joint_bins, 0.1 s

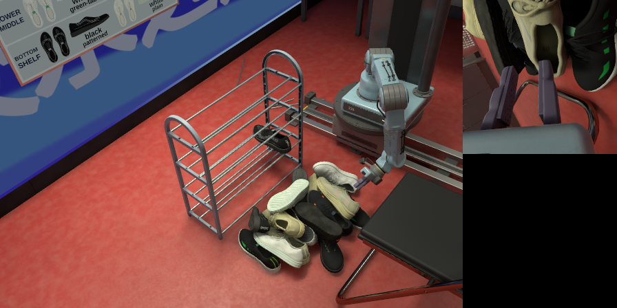R joints -33 73 9 116 -137 75 63, 485 179 159, 68 -40 -61, -62 13 -77, 25. Torso joints 9. Base. Camera 1731 731 1593, -50 -54 -67, -66 74 -10

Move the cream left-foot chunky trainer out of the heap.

127 129 128 127 128 130 129 88 128 128 128 128
